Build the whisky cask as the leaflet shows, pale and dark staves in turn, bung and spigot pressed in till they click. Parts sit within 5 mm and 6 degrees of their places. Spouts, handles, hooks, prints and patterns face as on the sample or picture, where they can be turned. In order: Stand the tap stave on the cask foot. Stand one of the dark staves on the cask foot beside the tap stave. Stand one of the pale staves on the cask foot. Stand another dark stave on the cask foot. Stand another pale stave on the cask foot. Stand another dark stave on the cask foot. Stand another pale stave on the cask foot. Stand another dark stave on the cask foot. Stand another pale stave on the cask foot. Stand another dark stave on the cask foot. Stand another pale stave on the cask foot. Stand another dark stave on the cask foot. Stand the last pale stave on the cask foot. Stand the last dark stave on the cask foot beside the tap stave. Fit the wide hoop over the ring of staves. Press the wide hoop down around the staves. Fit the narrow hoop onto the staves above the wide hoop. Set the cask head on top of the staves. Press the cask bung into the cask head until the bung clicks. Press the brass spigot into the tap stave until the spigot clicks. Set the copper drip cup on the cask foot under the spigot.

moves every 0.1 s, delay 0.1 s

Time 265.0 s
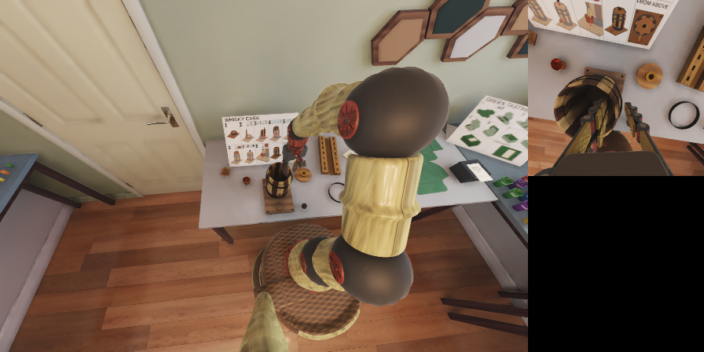C560 R533685365500600500595500530033e541541292

R491474497
R481486494
R470495490
R460499486
R454499484
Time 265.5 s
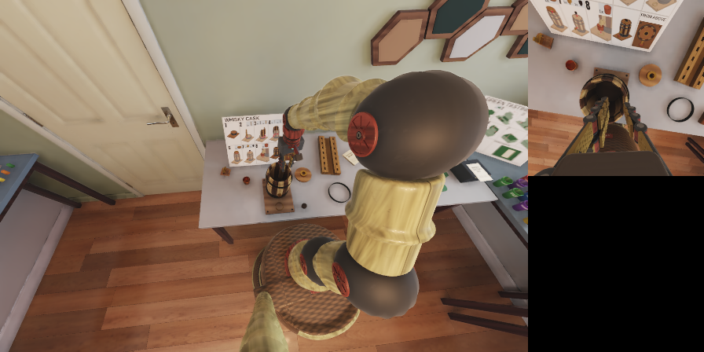C560 R525674363500600500595500530029e540538284

R459500486
R470504489
R484512494
R494520497
R500524499
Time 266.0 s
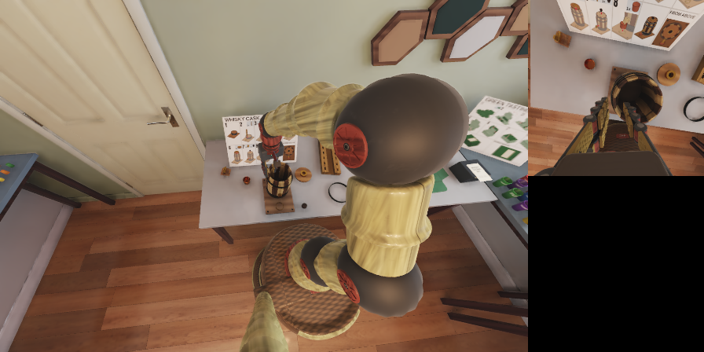C560 R508677357501600500595499530029e536538284

R501523499
R501516499
R501508499
R501502499
hold
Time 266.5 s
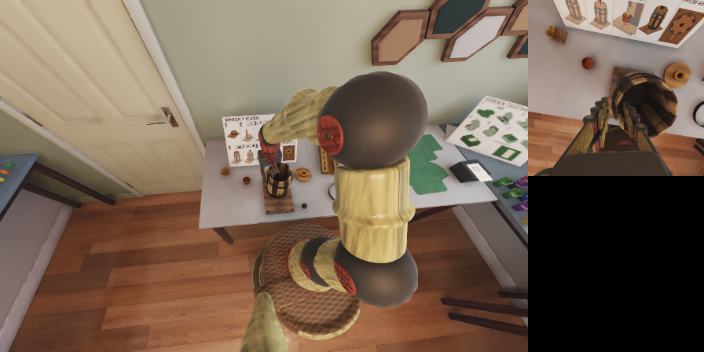C560 R507687357500600499595500530029e533542290

hold
hold
R501498500500500500485
hold
R501499499
hold
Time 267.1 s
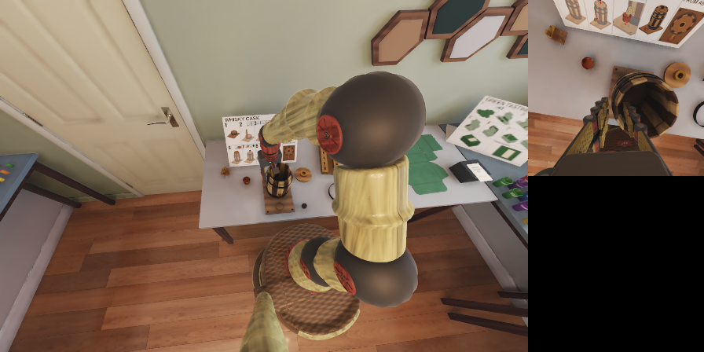C560 R507687357500600500595500530029e533542290

hold
hold
R501498499
hold
R501500499501499500500
R502503498
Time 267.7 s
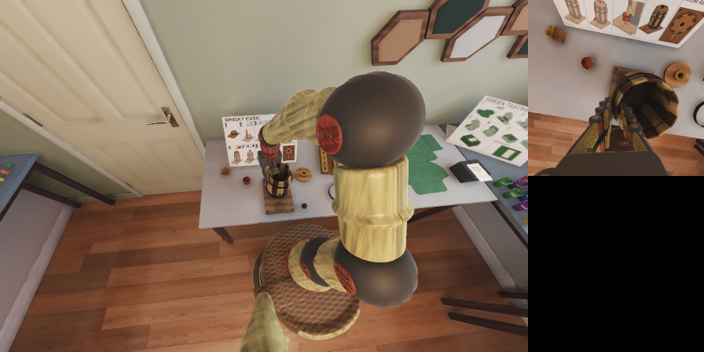C560 R507687357500600500595500530016e533542290

R502507497
R502511497
R502514497
R502515498
R502515498
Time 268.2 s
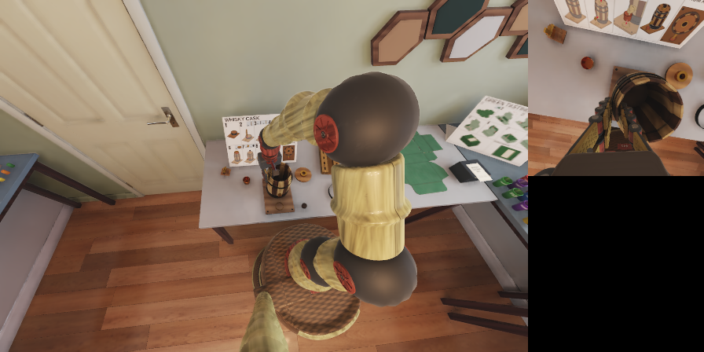C560 R507690357500600501595500531016e533542292

R503515498
R503514497
R504513496
R504511496500500499507
hold
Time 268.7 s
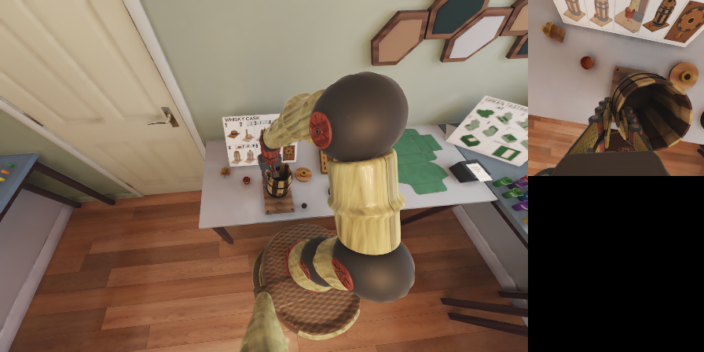C560 R507693357498600500595502531016e532544295

hold
hold
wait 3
R504505497500500497512
R503501498
R502499499
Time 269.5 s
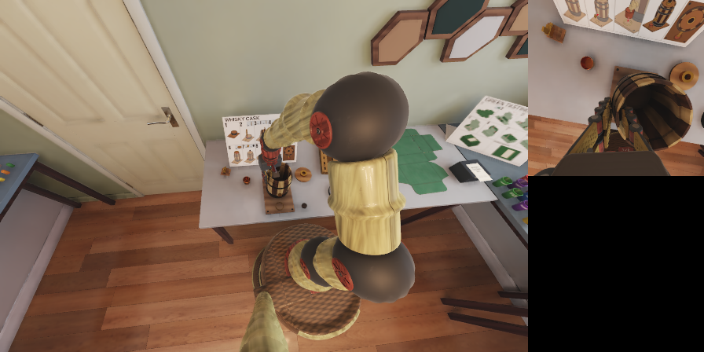C560 R507693357498600501595501531020e532544295

R501497499500499499500
hold
hold
hold
hold
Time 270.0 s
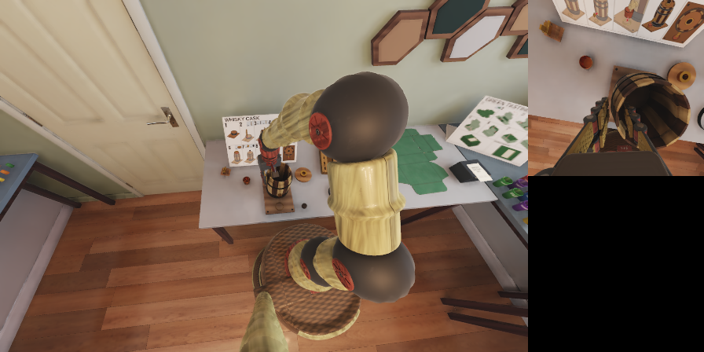C560 R507693357500600500595500532029e532544294

R502489499500500500506
R502479499
R501466499
R502460499
R505463501
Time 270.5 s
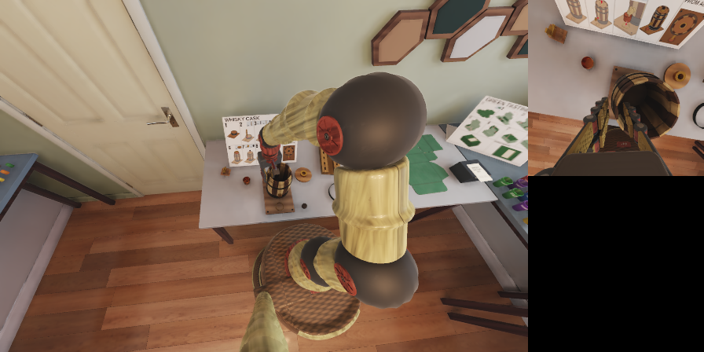C560 R507686356500600500595500532031e534541288

R510473503
R520486506
R531495509
R542499512
R547499514
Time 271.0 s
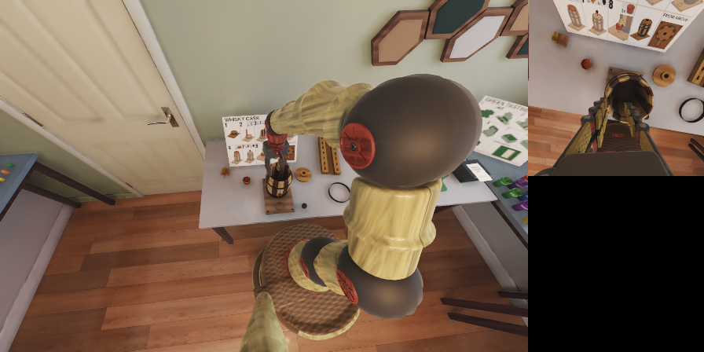C560 R515674359500600500595500532035e538538283

R543500513
R533503510
R519512505
R508520501
R502524499
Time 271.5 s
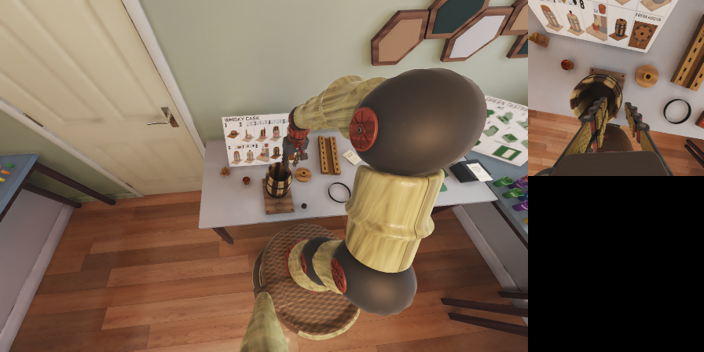C560 R532676365499600500595501532035e541539287

R501522500
R500516499
R501509498
R501502499
hold
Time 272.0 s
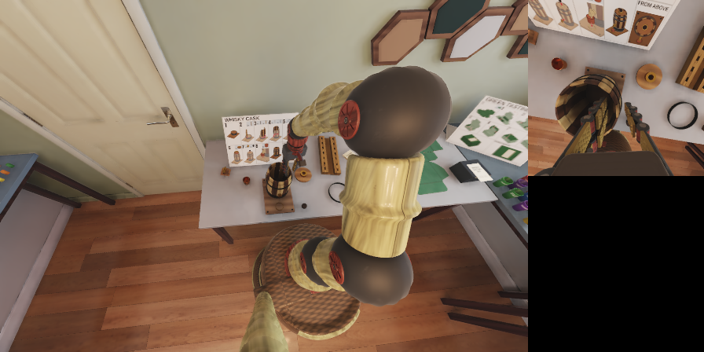C560 R533687365500600500595500532035e541542293

hold
R500499499500500500485
hold
hold
R501498499
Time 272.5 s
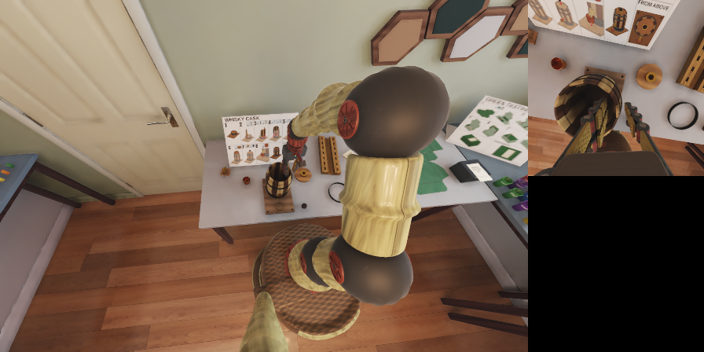C560 R533687365500600500595500532035e541542293

hold
hold
hold
hold
hold
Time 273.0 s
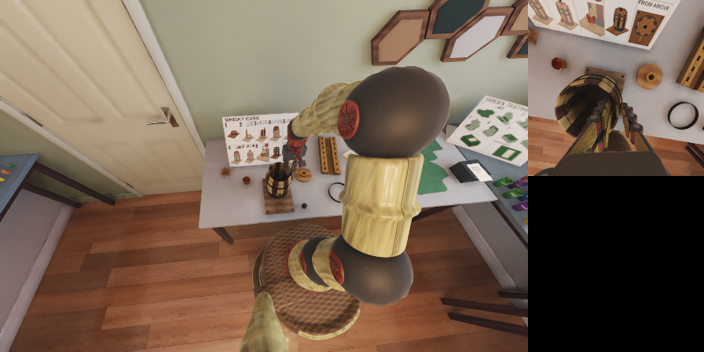C560 R533687365500600500595500532020e541542293

hold
R501501499
R501504498500501500500
R501507497
R501510497
R501511497
R501512498
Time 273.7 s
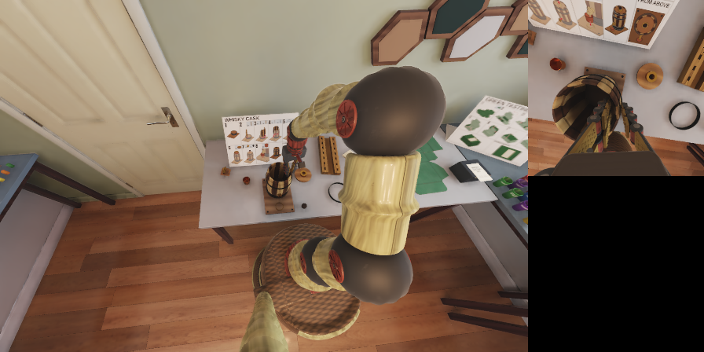C560 R533689365500600500595500530020e541543295

R500512497
R500513497
R500511496
R500511496
hold
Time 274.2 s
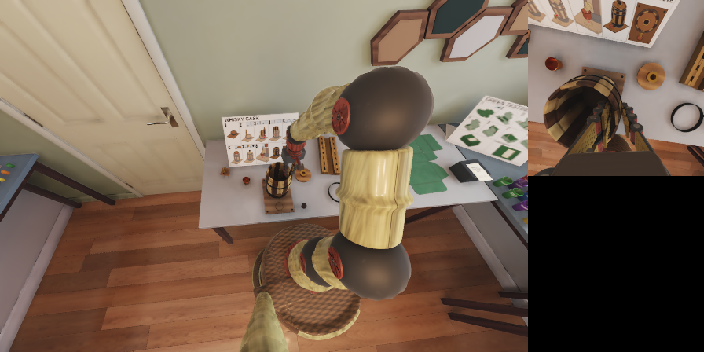C560 R533693365501600501595499530020e540544298

R499511495
R499511495
hold
hold
R499506496499499502514
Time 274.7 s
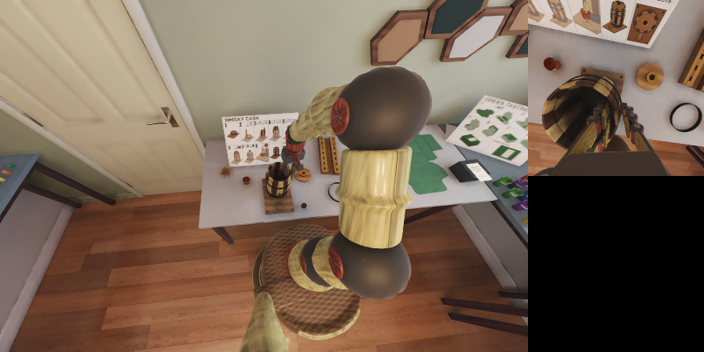C560 R533693366502600501595498530020e540544299

R499502497
R499500498
R499498499499500502500
hold
hold
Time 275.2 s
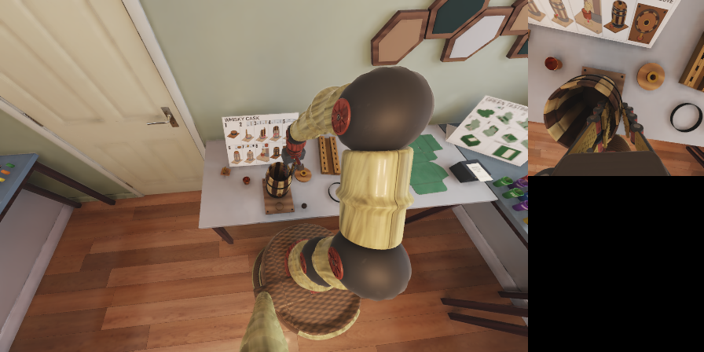C560 R533693365501600501595499531022e540544297

hold
hold
hold
hold
R500490499500500500540
